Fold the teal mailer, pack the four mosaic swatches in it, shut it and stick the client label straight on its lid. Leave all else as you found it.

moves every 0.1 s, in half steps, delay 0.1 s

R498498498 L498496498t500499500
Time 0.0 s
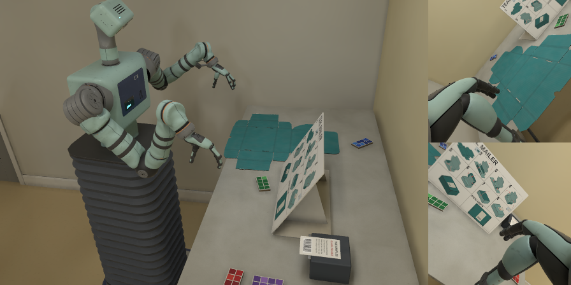C530 R486676515500600500595500469080t513490603i518589604m503590605e430692540 L502680692500600500405500532080t513510603i518411604m503411605e421675713

L506498472498506494500t500497501i500502501m500501500
L521500428493514486500t500491502i500506502m500505500
L529500402491518483500t500499501i500502501m500503500e540542463
L531502396491520483500t500499500m500501500e543548453
L531502396491520483500t500499500m500501500e542548447
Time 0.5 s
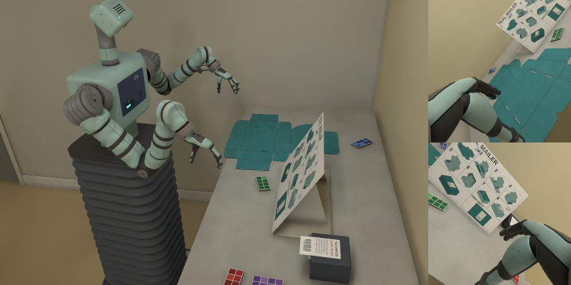C530 R486676515500600500595500469080t513490603i518589604m503590605e430692540 L507681676509599495409511541078t513505605i518415606m503414605e426681708

L533500396491520481500t500499500i500499500e542546441
L531502396489520481500i500501500m500501500e540544437
L529502398489522481500t500495501i500502501m500502500e537542431
L521500424493516484500t500499500i500501500m500502500
L508496465t500498500i500501500m500501500
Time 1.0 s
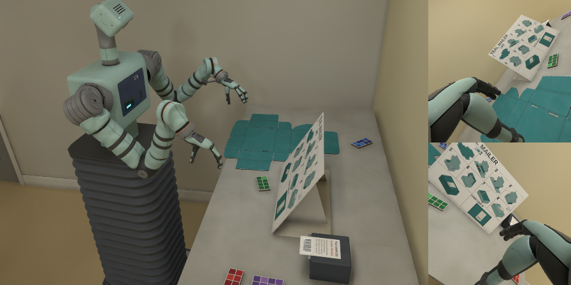C530 R486676514500600500595500468080t513490603i518589604m503590605e430692540 L517682648523596483422529556074t513503605i518416606m503415605e437692692

L499496492t500494501i500504501m500502500
Lt499500500i499500500m500501500
Lt500503499i500500499
Lt500505499i500499499
L498496498
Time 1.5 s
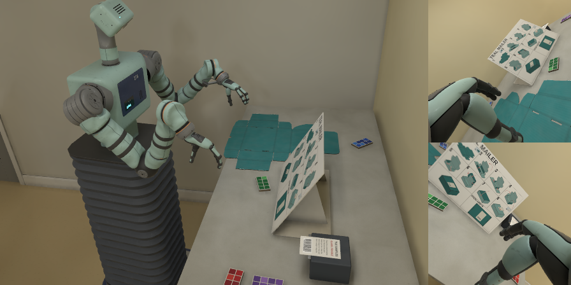C530 R486676515500600500595500469080t513490603i518589604m503590605e430692540 L518682646525595482423531556072t513502605i517418606m503417605e439694689

L496494498
hold
L496496498
hold
hold
L498498498e499498508
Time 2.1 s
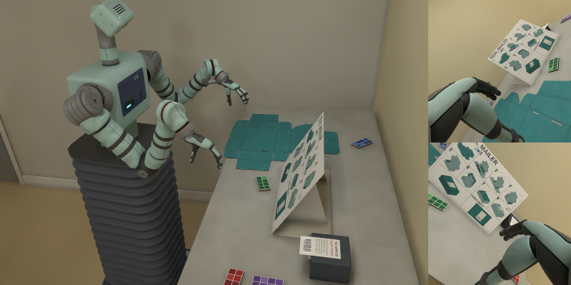C530 R486676514500600500595500469080t513490603i518589604m503590605e430692540 L518682646525595482423531556075t513505604i517417605m503417605e439694690

R498510498e497516480 L498508498e495478550
R498528498e496536476 L498526500e492464589
R498542498e502546496 L498542500e494464591
R498550500e505548512 L498548498e495466577
R500550498e503548514 L498546498e498468562
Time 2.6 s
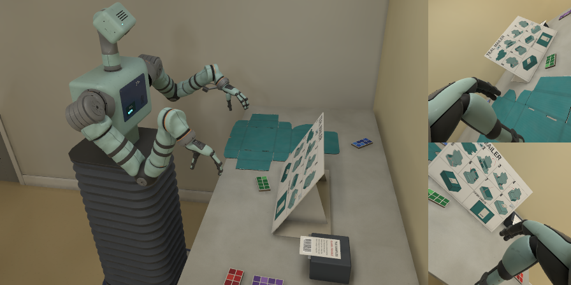C530 R486683514500600500595500469080t513490603i518589604m503590605e429699537 L518690646525595483423530556075t513505604i517417605m503417605e437688704

R500550498502500502500e505544510 L498538500e503470550
R500544498502500504500e511540511 L496530498e507468542
R498528496e521528521 L496516498e511462537
Re515512515 L496502498e508460526
Le503476512
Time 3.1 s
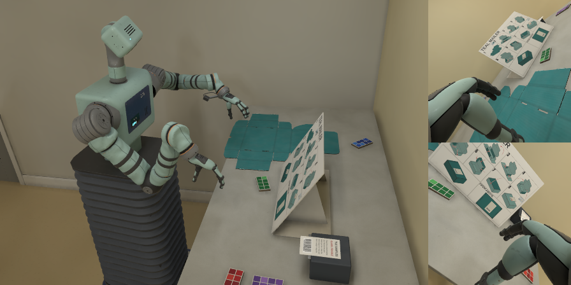C530 R487696514498600501595502469080t513490603i518589604m503590605e431711541 L518699646525595482423530556075t513505604i517417605m503417605e439679718

hold
R496500498
hold
B500502500
B501509502
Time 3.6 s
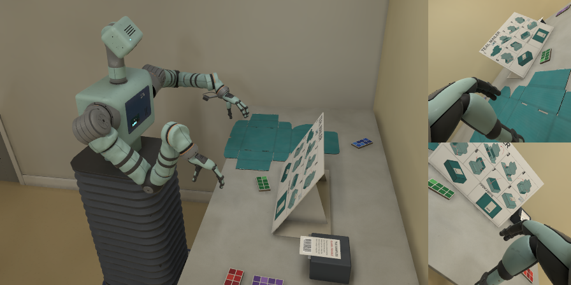C530 R486695514498600501595502469080t513490603i518589604m503590605e432711542 L517699646525595482423531556075t513505604i517417605m503417605e439676720

B503520504
B504532506
B505542508
B506550510
B507556511
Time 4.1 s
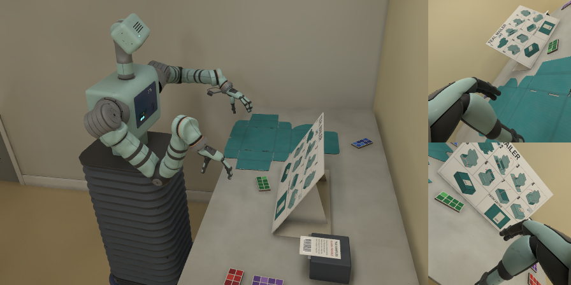C530 R495695531498600501596502471080t513490603i518589604m503590605e439711555 L523698663525595483422531555075t513505604i517417605m503417605e443676733

B507561511
B507563512
B508562512
B507559511
B506554510
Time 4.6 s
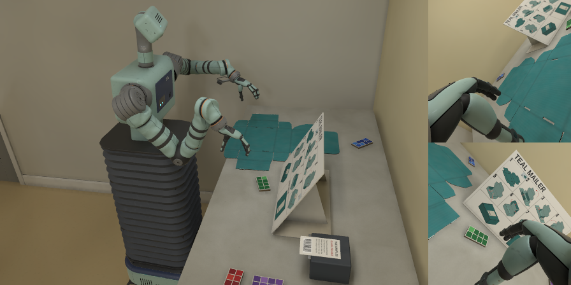C530 R512695567498600501597502475080t513490603i518589604m503590605e454711587 L535699700526595484420531551075t513505604i517417605m503417605e450676765

B506546509
B505537507
B503526505
B502515503
hold
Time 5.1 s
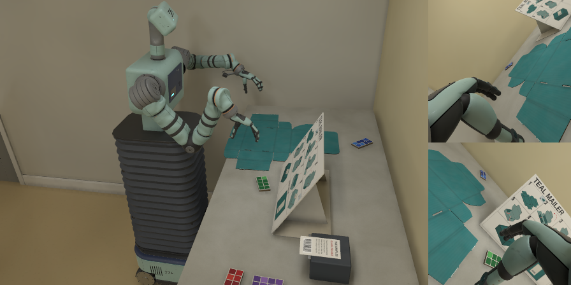C530 R522695589498600500597502478080t513490603i518589604m503590605e464711610 L541699723526595484418531549075t513505604i517417605m503417605e455676788

hold
hold
hold
hold
hold
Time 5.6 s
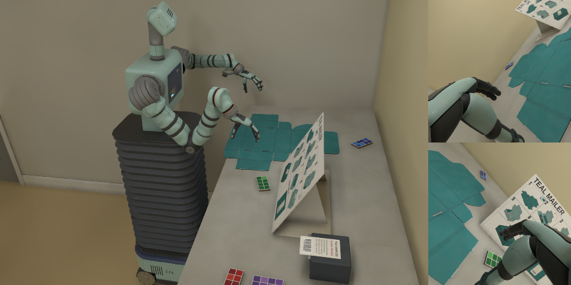C530 R522695589498600501597502478080t513490603i518589604m503590605e465711611 L540699723527595485418531549075t513505604i517417605m503417605e455676789

hold
hold
hold
hold
E494501
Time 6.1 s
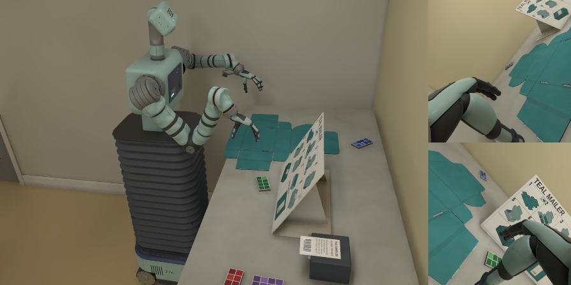C530 R522695589498600501597502478080t513490603i518589604m503590605e465711611 L540699723527595485418531549075t513505604i517417605m503417605e455676789

E475505
E452509
E442511
E453509
hold
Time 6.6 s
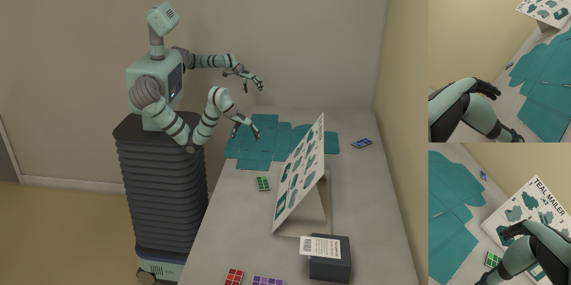C530 R522695589498600501597502478080t513490603i518589604m503590605e465711611 L541699723527595484418531549075t513505604i517417605m503417605e455676789

hold
hold
hold
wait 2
R535510510500488484500t500501500i500499500m500499500e468524380 L535508475497502495500
R569526523500478471500t500504501i500498501e445524295 L573522452494506491500
